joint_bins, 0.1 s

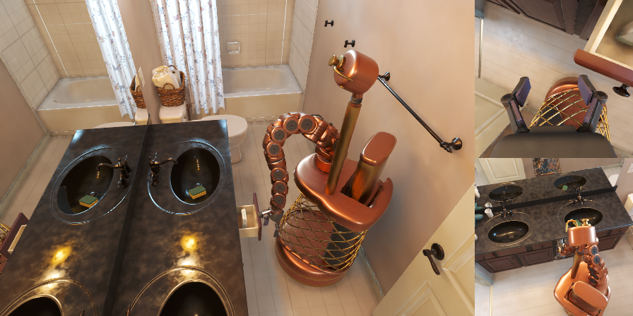R joints -78 16 19 34 18 -9 141, 121 443 98, -6 34 -94, 92 -36 -18, 84. Torso joints 589. Camera -331 1222 1445, 48 -56 -67, -77 -64 -2

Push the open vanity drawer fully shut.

128 128 128 127 127 128 127 224 128
